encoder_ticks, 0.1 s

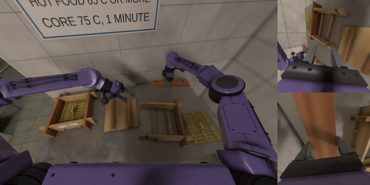R joints 98 20 62 48 -36 -96 -42, 650 -219 955, -6 0 -100, -100 -6 6, 79. L joints 128 56 55 124 -30 -47 55, 413 54 1081, 1 -71 -71, 0 71 -71, 50. Torso joints 784. Base. Head 0 52. Camera 126 0 1494, 62 0 -78, 0 -100 0
3168,2278,2748,2594,1637,952,1574,79,3503,2680,2670,3462,1707,1516,2673,50,784,0,0,2048,2049,2636

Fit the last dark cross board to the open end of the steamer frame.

3191,2264,2734,2591,1734,879,1728,69,3503,2680,2670,3463,1707,1516,2674,50,784,0,0,2048,2049,2636
